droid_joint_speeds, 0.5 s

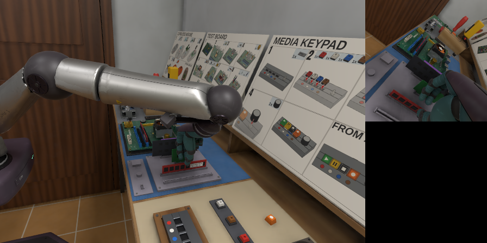R joints 34 59 11 36 27 104 -114, 606 -202 50, 0 7 -100, 0 100 7, 13, tips 15 33 124, 24 60 125, 6 61 125, -10 40 66, -21 39 59. Torso joints 506. Base. Camera 404 -673 372, 34 86 -38, 94 -34 6

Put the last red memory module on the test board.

[0.00, 0.01, 0.00, 0.02, 0.00, -0.02, -0.02, 0.86, 0.000, 0.000, 0.000, 0.000, 0.000, 0.000, 0.000, 0.000, 0.000, 0.000, 0.000, 0.000, 0.000, 0.000, 0.000, 0.000, 0.000, 0.000, 0.000]
